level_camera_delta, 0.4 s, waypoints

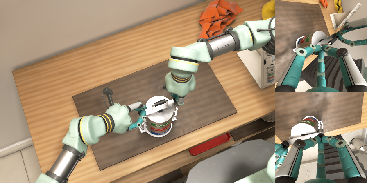R 108 985 455, 1 100 1, 92 -1 -40, 3, tips 0 -10 146, 9 5 147, -8 5 147. L -13 991 407, 66 57 49, 46 -82 33, 3, tips 0 10 147, 8 -5 146, -8 -4 146. Base. Camera 1205, -2 90 43, 100 3 0

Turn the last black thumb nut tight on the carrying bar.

R500500501499382499501t500500501i500500500m500500500 L500506499499500500513t500500500i503492503m495488504 B500500500
